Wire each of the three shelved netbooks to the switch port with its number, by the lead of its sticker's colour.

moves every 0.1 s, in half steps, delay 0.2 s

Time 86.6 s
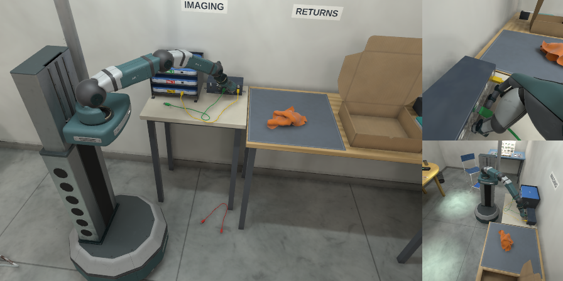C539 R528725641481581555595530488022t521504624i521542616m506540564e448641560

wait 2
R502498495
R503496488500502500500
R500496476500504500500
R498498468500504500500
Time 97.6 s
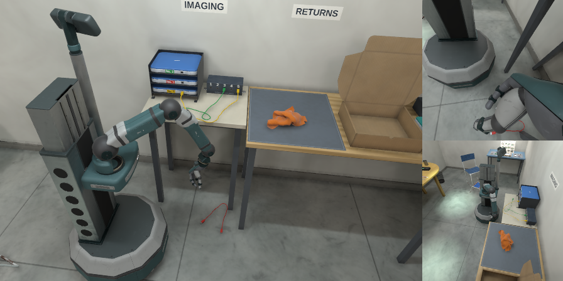C539 R484819533509580441434549557019t520506624i520541616m506540564e457691532

R500542500e499540498
R500542500e500540500
R500538500e500538500
R500536500e499536498
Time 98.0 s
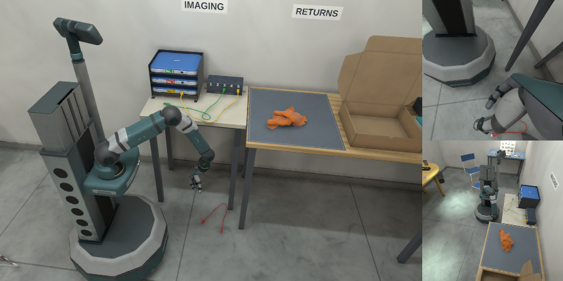C539 R484828533509580441435549557019t520506624i520541616m506540564e457699532

R500540500e499540498
R500544500e499542498
R500542500e499540498
R500534500e497534499
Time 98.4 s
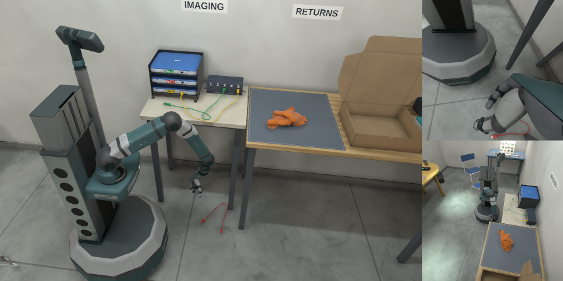C539 R484836533509580441434549557019t520506624i520541616m506540564e457708532

R500528500e495530498
R500522500e496522497
R500514500e499514498
R500508500
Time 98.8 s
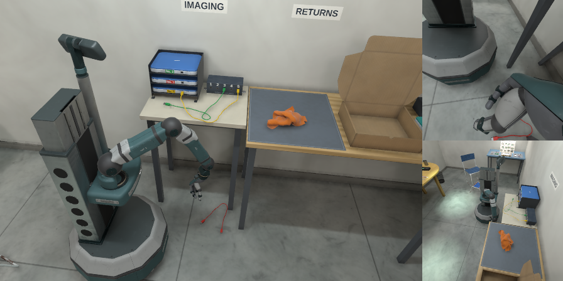C539 R484843533509580441435549557019t520506624i520541616m506540564e456715532

hold
hold
hold
E402500
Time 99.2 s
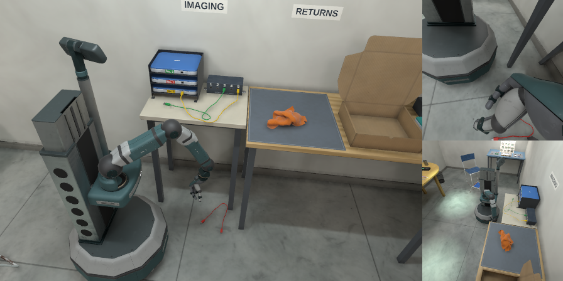C539 R484845533509580441434549557019t520506624i520541616m506540564e457715532

hold
hold
hold
hold
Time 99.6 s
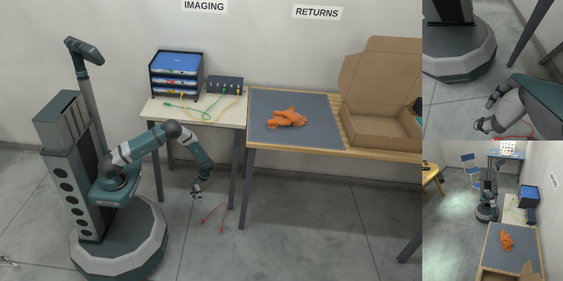C539 R484845533509580441434549557019t520506624i520541616m506540564e457715532

hold
hold
R501506499e499504499
R501516499e499514499
R500526500e499524499
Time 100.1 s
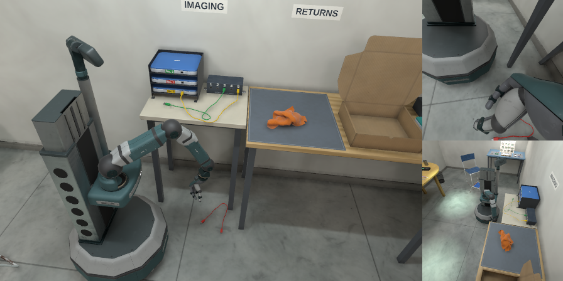C539 R484845533509580441434549557019t520506624i520541616m506540564e457716532

R499534501e499534501
R500544500e500542500
R500552500e503550500
R500550500e503548500
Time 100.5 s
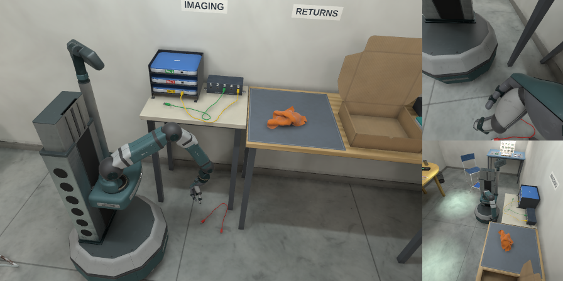C539 R484851533509580441435549557019t520506624i520541616m506540564e457723532

R500544500e500542500
R500542500e500540500
R500540500e499538499
R500542500e499540499
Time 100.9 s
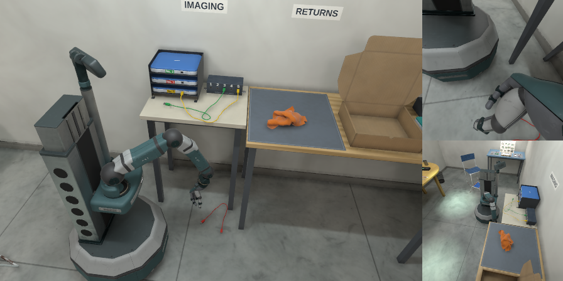C539 R484862533509580441435549557019t520506624i520541616m506540564e457733532

R500542500e499542499
R500546500e500544500
R500542500e500540500
R500540500e500538500
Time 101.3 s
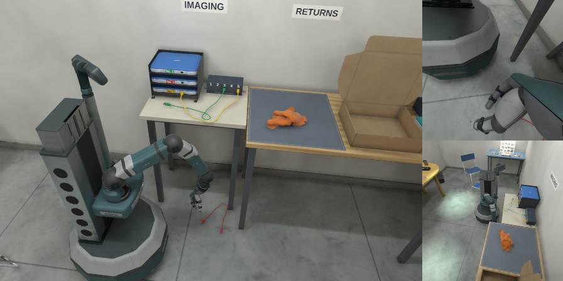C539 R484870533509580441434549557019t520506624i520541616m506540564e457742532

R500538500e499538499
R500542500e499540499
R499540499e499540499
R500540500e499540499
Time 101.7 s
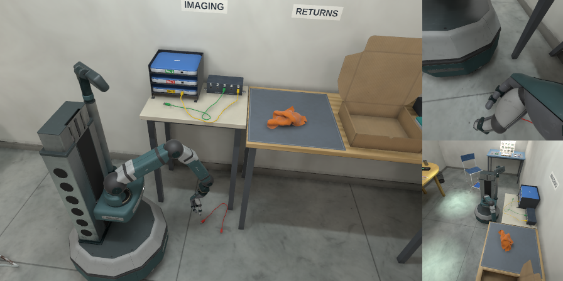C539 R484879533509580441435549557019t520506624i520541616m506540564e457750532

R500544500e500542500
R500542500e500540500
R500540500e500540500
R500540500e499540499
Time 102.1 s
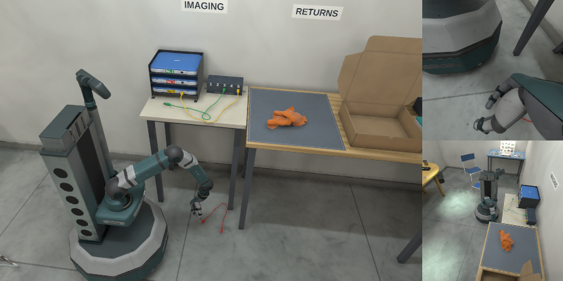C539 R484888533509580441434549557019t520506624i520541616m506540564e457759532

R500544500e500544500
R500544500e500542500
R500540500e500538500
R500532500e499532499
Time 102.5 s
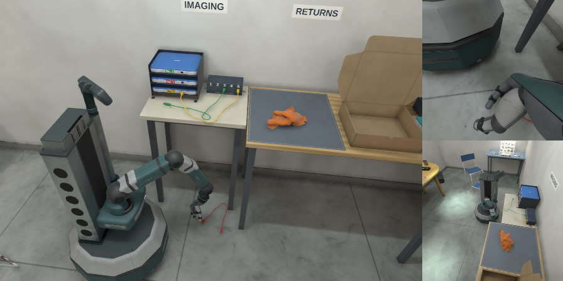C539 R484897533509580441434549557019t520506624i520541616m506540564e457768532

R500522500e494524497
R501512499
hold
R500500500
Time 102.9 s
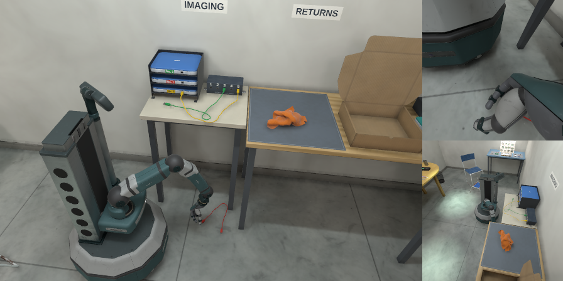C539 R484903533509580441435549557019t520506624i520541616m506540564e457773532

hold
hold
R501504504500498500500
R510514521500494503500
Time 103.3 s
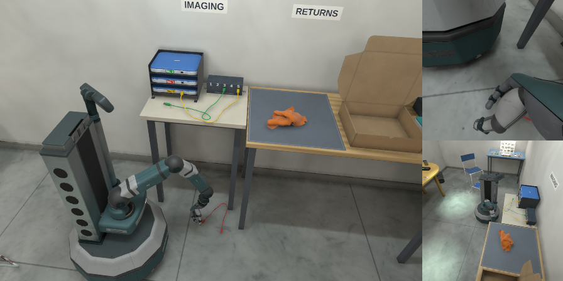C539 R484903533509580441434549557019t520506624i520541616m506540564e457773532

R517524543499488507500
R525536562497484511500
R529544575496480513500
R531546579496480513500
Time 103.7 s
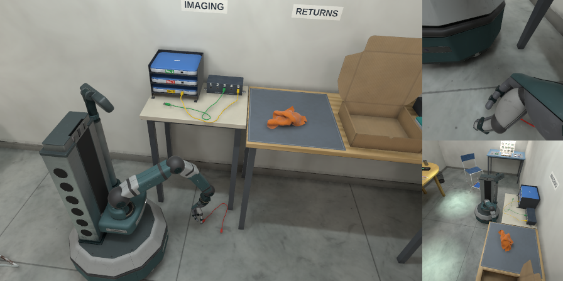C539 R488908543509580441427546550019t520506624i520541616m506540564e458782537

R532546578497482511500
R531544568497484511500
R525540557497488508500
R517536540499492504500
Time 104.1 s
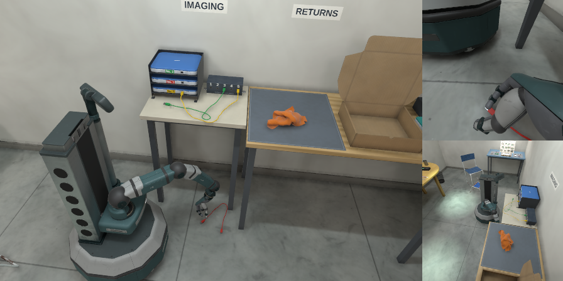C539 R494916556510579440418541540019t520506624i520541616m506540564e458805546

R510536521500496503500
R504528510
R500520503
R501512501501500499500
